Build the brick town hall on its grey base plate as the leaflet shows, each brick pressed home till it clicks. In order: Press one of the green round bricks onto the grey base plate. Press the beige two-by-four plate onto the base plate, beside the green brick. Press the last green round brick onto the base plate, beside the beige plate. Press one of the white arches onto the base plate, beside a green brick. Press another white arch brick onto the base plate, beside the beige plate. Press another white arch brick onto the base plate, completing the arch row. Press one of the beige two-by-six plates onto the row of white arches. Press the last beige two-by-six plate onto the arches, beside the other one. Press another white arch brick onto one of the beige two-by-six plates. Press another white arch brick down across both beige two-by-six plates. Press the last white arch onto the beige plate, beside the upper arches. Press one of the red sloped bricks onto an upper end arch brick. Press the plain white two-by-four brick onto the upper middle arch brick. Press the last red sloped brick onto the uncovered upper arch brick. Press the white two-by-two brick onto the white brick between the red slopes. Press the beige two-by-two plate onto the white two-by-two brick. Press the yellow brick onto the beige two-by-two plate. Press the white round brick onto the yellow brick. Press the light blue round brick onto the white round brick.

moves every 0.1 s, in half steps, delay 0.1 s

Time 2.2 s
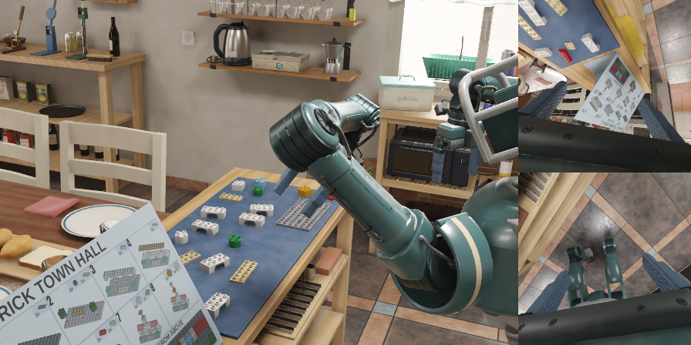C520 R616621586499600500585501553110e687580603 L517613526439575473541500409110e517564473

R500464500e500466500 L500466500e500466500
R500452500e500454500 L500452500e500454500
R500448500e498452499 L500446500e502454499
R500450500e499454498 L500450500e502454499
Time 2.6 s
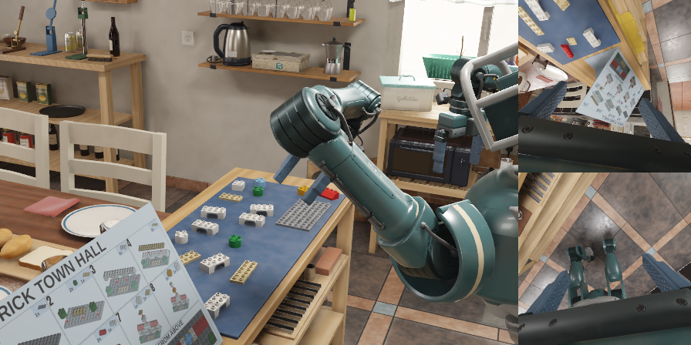C520 R616614586499600500585501553110e687574603 L517605526439575473541500409110e517559473

R500454500e500458500 L500456500e500458500
R500460500e500458500 L500460500e499458502
R500460500e500458500 L500460500e499458502
R500462500e500458500 L500462500e499458502
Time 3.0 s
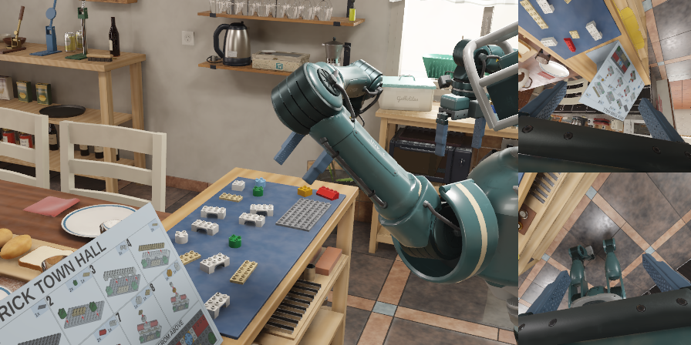C520 R616604586499600500585501553110e687565603 L517595526440575473541500409110e517550473

R500474500e501466502 L500474500e497462503
R500490500 L500488500
hold
L500500500
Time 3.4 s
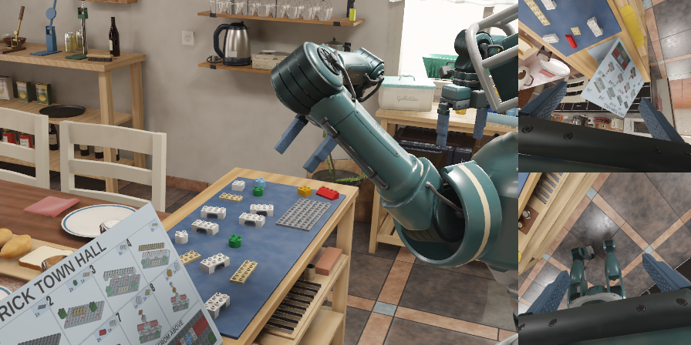C520 R616600586499600500585501553110e687558603 L517591526439575473541500409110e517542474

hold
hold
B501499500
B506497499
B514492498
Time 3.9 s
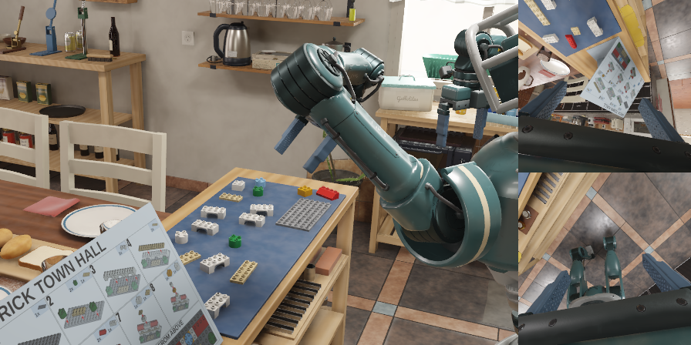C520 R616600586499600500585501553110e687558603 L517591526440575473541500409110e517543474

B523487497
B531482496
B539477495
B546473494
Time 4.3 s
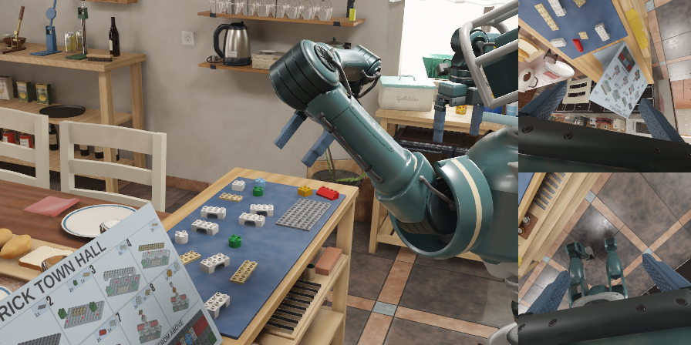C520 R616599596499600500586501552110e688558612 L517591536439575473540500408110e516543484

B552470493
B556467492
B559465492
B561464492
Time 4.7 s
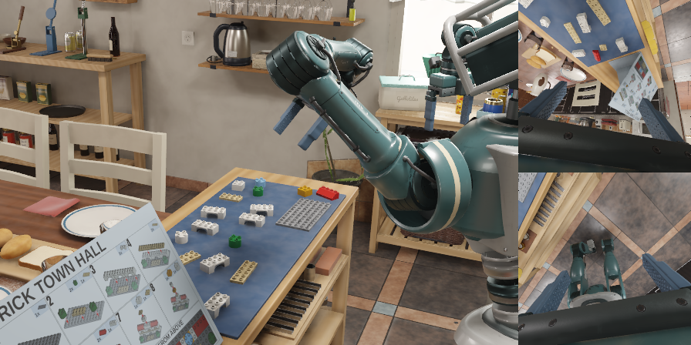C520 R618600620499600500587501550110e690558635 L517591563439575475538500408110e516543510

B561464492
B561465491
B559466492
B555468492
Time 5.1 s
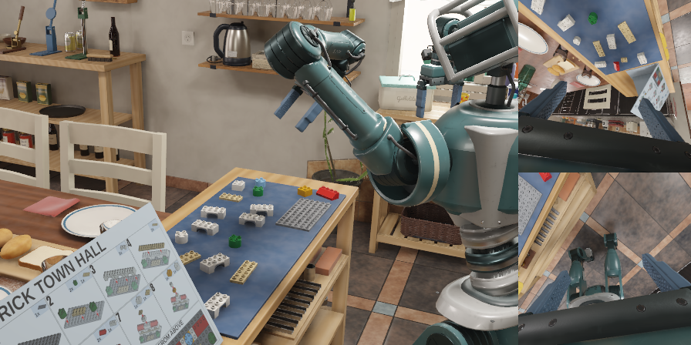C520 R620600650499600500588501548110e692558663 L518591595438575476536500407110e516542543

B550470493
B545474494
B538478495
B530483496
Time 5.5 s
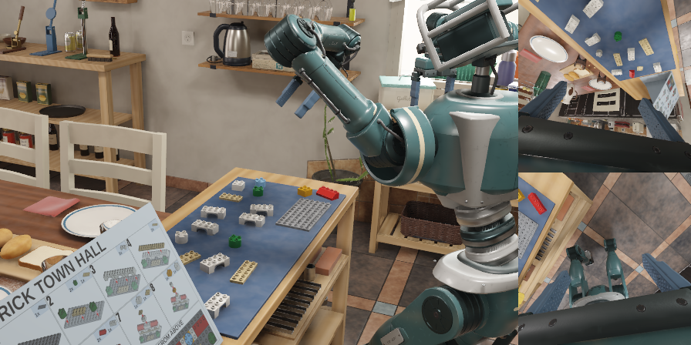C520 R623600675499600500589501546110e695558687 L520591622438575477534500406110e516542570

B522487497
B513492498
hold
hold
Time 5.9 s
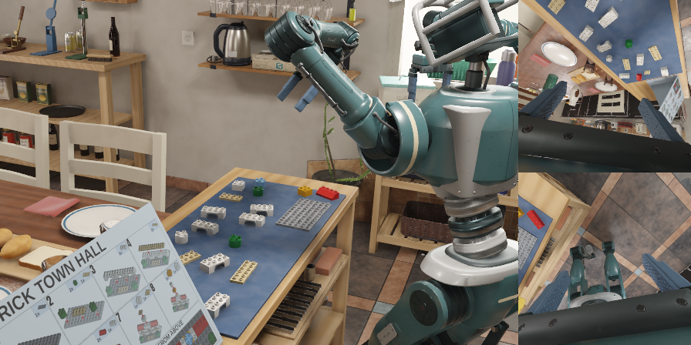C520 R624600687499600500589501545110e697558698 L521591635437575478533500406110e517542583

hold
hold
hold
hold
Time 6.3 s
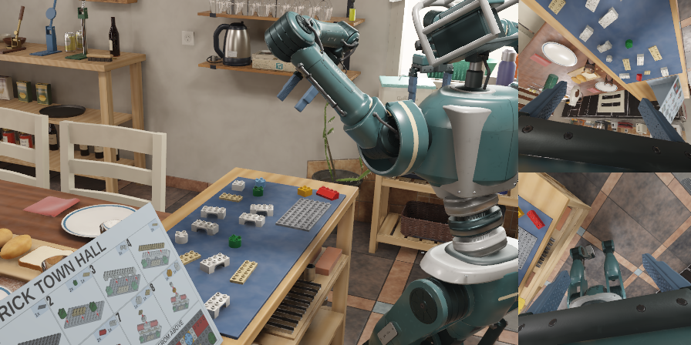C520 R625599686499600500589501545110e697558698 L521591635437575478533500406110e517542583

hold
L497528511506494495495
L492562525514488489486
L486598540520482481500
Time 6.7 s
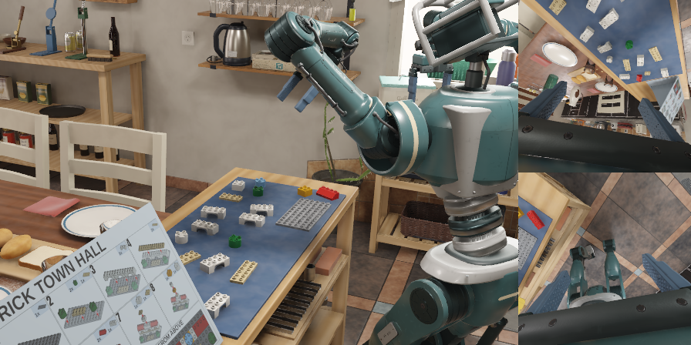C520 R625599686499600500589501545110e697558698 L521593636439576478535501406108e516543583

L484618552526476475486e463546526
L482628559530470471500e453566530
L481628563530468469486e444590527
L479626569529464465500e443606522
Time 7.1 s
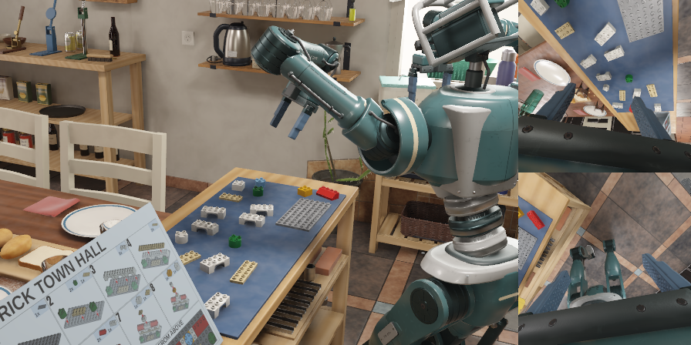C520 R625599687499600500589501545110e697558698 L517615646455588483551510414085e508553589

L477622575531458461482e452608519
L475614584530452457500e466596521
L470606591526448456484e483572530
L464592600519442470500
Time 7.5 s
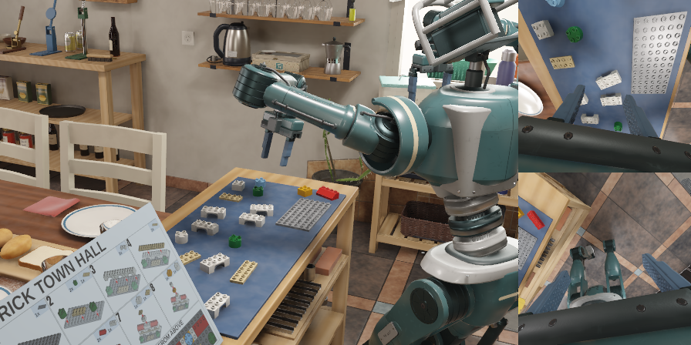C520 R625599687499600500589501545110e697558698 L513641661484599493576508435058e499574594

L457578602510442486500
L464560583506452495500
L474546557502468499500
L487524529502484501500
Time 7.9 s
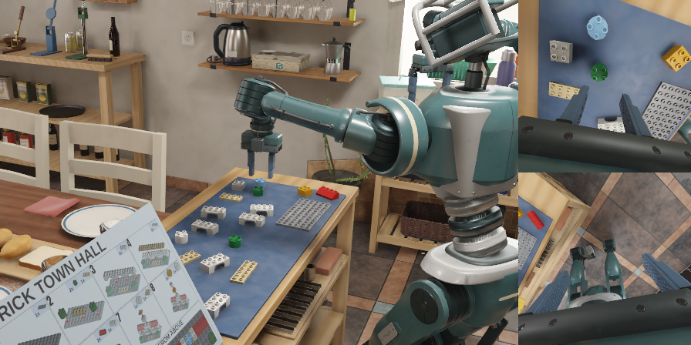C520 R625600687499600500589501545110e697558698 L505658680500600499595499469048e500583608

hold
hold
L500498500502500501500
L500502500
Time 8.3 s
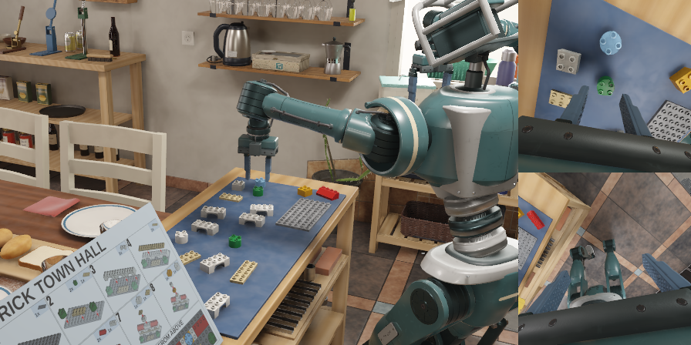C520 R625600687499600500589501545110e697558698 L503661684500600500597500476048e501585612

L502516499
L505532497
L504542499
L500540500500500500497
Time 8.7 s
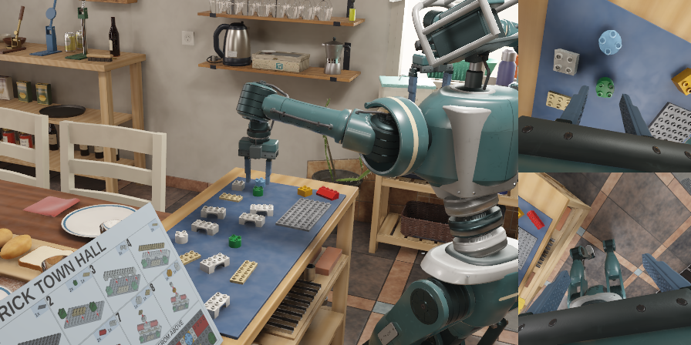C520 R625600687499600500589501545110e697558698 L504664684500600500597500477048e501586612

L500528500
L500514500
L500506500
L500502500
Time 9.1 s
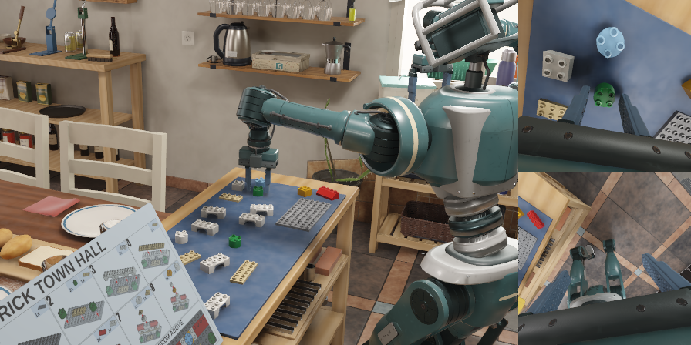C520 R625600687499600500589501545110e697558698 L504670684500600500597500477045e501589613

hold
L500500500500500500460
L500500500500500500460
L500500500500500500460
